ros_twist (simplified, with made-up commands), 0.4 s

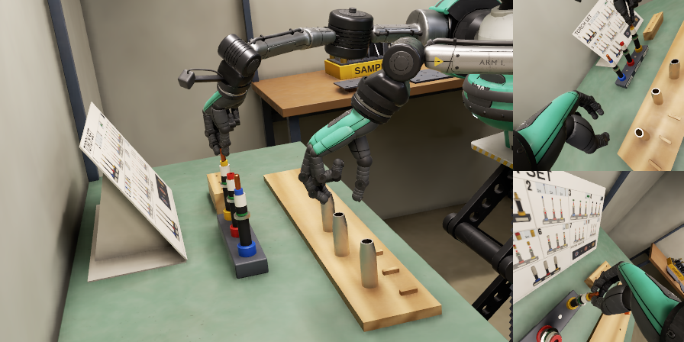R 648 -86 169, 0 0 -100, 29 -96 0, 1, tips 14 38 125, 24 56 125, 6 52 124, -10 43 56, -22 42 51. L 523 289 180, 0 1 -100, -87 50 1, 34, tips 15 -22 124, 24 -71 125, 6 -71 125, -10 -40 66, -21 -39 59. Base. Camera 774 1107 519, -15 -93 -32, -97 20 -12

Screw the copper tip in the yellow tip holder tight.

right_twist: {linear: {x: 0.000, y: -0.002, z: 0.000}, angular: {x: 0.01, y: -0.01, z: 0.90}}
right_gripper: {position: 0.010}
right_thumb: {thumb_x: 0.001, thumb_y: -0.013, thumb_z: 0.001}
right_index: {index_x: 0.001, index_y: 0.008, index_z: 0.000}
right_middle: {middle_x: 0.000, middle_y: 0.013, middle_z: 0.000}
right_ring: {ring_x: 0.000, ring_y: 0.000, ring_z: 0.000}
right_little: {little_x: 0.000, little_y: 0.000, little_z: 0.000}
left_twist: {linear: {x: 0.000, y: 0.000, z: 0.000}, angular: {x: 0.00, y: 0.00, z: 0.00}}
left_gripper: {position: 0.034}
left_thumb: {thumb_x: 0.000, thumb_y: 0.000, thumb_z: 0.000}
left_index: {index_x: 0.000, index_y: 0.000, index_z: 0.000}
left_middle: {middle_x: 0.000, middle_y: 0.000, middle_z: 0.000}
left_ring: {ring_x: 0.000, ring_y: 0.000, ring_z: 0.000}
left_little: {little_x: 0.000, little_y: 0.000, little_z: 0.000}
cmd_vel: {linear: {x: 0.000, y: 0.000}, angular: {z: 0.000}}
